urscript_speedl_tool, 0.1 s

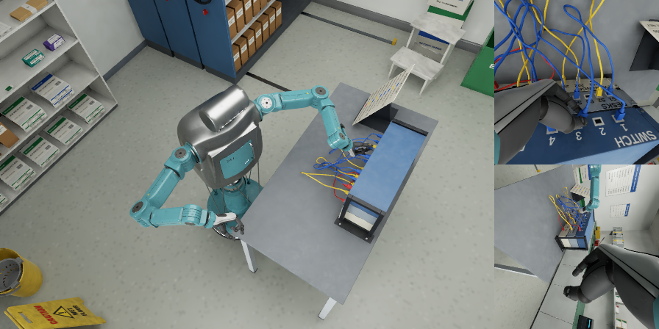R -154 1336 486, 41 76 -51, 79 -1 62, 14, tips 15 26 124, 15 68 126, 6 44 74. L 493 1513 992, 99 9 13, 8 -99 13, 1, tips 16 -36 125, 17 -59 126, 6 -45 63. Base. Camera 2526, -7 85 52, 100 9 0

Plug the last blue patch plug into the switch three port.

speedl(in_tool([0.000, 0.000, 0.000, 0.00, 0.00, 0.00]), a=5) # right
rq_move(217) # right
set_thumb([0.000, 0.000, 0.000]) # right
set_index([0.000, 0.000, 0.000]) # right
set_middle([0.000, 0.000, 0.000]) # right
speedl(in_tool([-0.014, 0.000, 0.002, 0.00, 0.00, 0.00]), a=5) # left
rq_move(255) # left
set_thumb([0.000, 0.000, 0.000]) # left
set_index([0.000, 0.000, 0.000]) # left
set_middle([0.000, 0.000, 0.000]) # left
set_base([0.000, 0.000, 0.00])
